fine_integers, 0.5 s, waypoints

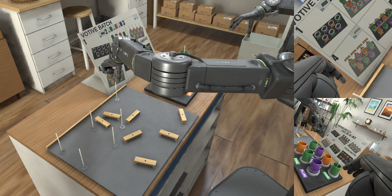R 520 -256 187, -3 44 -90, 59 73 34, 81, tips 13 -10 103, 18 89 104, 3 90 105, -11 90 102, -24 88 86. L 608 433 128, 0 -1 -100, -100 -10 0, 21, tips 13 -16 105, 12 -63 106, 5 -36 62, -8 -34 55, -18 -33 50. Base. Camera -129 807 662, 63 -46 -62, -59 -81 1
51968,-25583,18682,-8933,-27643,-6275,8060,1255,-1036,10329,1770,8900,10427,333,8963,10528,-1052,8991,10217,-2364,8785,8575,60805,43295,12847,23252,-21039,31,2061,1278,-1619,10473,1239,-6250,10562,528,-3629,6191,-794,-3400,5538,-1827,-3307,5003,0,0,0

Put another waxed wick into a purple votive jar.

51954,-25594,18692,-8931,-27643,-6276,8060,1252,-1034,10329,1776,8898,10428,330,8961,10529,-1056,8989,10218,-2368,8783,8577,60820,43287,12555,23282,-21045,11,2039,1303,-1612,10471,1231,-6253,10559,520,-3621,6155,-799,-3414,5525,-1818,-3307,5012,-9,7,0
